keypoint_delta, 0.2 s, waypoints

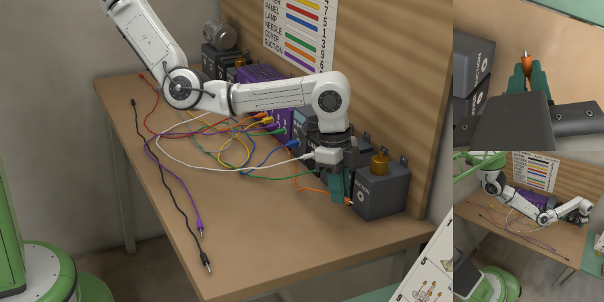R 236 624 941, 14 98 -13, -65 0 -76, 12. Base. Camera 1553, -1 48 88, 100 2 0

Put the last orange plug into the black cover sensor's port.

R490488511494501500516501514 B500500500
